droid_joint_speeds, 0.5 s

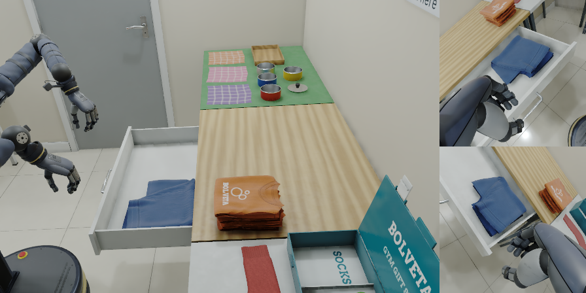R joints 101 60 -88 121 84 -77 40, 466 -200 313, -16 -7 -98, 91 38 -18, 24, tips 15 27 124, 21 67 126, 4 67 125, -12 68 121, -28 70 109. L joints 132 62 -122 129 -85 58 -130, 419 178 313, -22 -11 -97, -93 33 17, 25, tips 15 -27 124, 21 -67 125, 4 -67 125, -13 -67 122, -28 -69 109. Torso joints 633. Base. Camera 985 -1134 1052, -1 83 -55, 100 -2 -5

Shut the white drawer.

[0.01, 0.00, 0.01, 0.00, 0.02, -0.02, 0.00, 0.74, 0.000, 0.000, 0.000, 0.000, 0.000, 0.000, 0.000, 0.000, 0.000, 0.000, 0.000, 0.000, 0.000, 0.000, 0.000, 0.02, 0.00, 0.01, 0.00, 0.02, 0.01, -0.01, 0.74, 0.000, 0.000, 0.000, 0.000, 0.000, 0.000, 0.000, 0.000, 0.000, 0.000, 0.000, 0.000, 0.000, 0.000, 0.000, -0.042, 0.000, 0.000, 0.002]
